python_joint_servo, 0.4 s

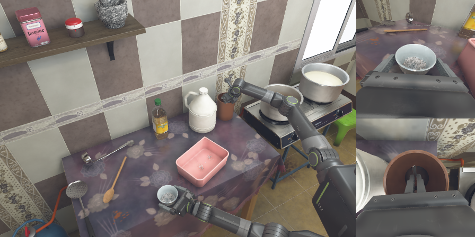R joints 9 93 58 76 -77 30, 399 -824 101, 21 -37 -90, -86 -50 0, 6. L joints 76 -19 15 36 -13 -32, 788 -224 39, 75 -61 -27, -63 -78 0, 110. Torso joints 488. Camera 755 477 1165, -3 -75 -67, -100 7 -3
right.servo_j([0.150, 1.632, 1.017, 1.328, -1.340, 0.528])
right.gripper.move(0.006)
left.servo_j([1.331, -0.334, 0.259, 0.627, -0.230, -0.564])
left.gripper.move(0.110)
torso.move(0.488)

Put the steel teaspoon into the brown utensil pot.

right.servo_j([0.153, 1.630, 1.016, 1.325, -1.342, 0.527])
right.gripper.move(0.024)
